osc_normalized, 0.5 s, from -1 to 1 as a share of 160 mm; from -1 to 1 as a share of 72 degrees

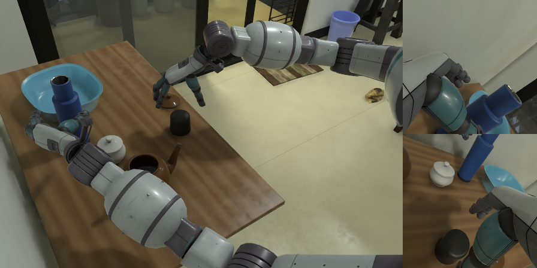R 680 -459 817, -1 0 -100, 98 21 -1, 119, tips 21 -14 152, 34 130 154, 9 130 154. L 973 -234 884, 29 -93 -23, -95 -30 1, 109, tips 21 6 154, 30 -123 155, 6 -122 154. Camera 454 429 1549, 12 -71 -69, -98 -20 4

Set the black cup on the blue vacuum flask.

[0.018, 0.021, -0.350, -0.001, -0.004, 0.000, -0.73, 0.001, 0.059, 0.004, -0.001, -0.058, 0.006, -0.001, -0.055, 0.000, 0.136, -0.454, -0.143, 0.010, 0.001, -0.075, -0.64, 0.000, -0.034, 0.001, 0.000, 0.041, 0.004, 0.000, 0.051, 0.000]
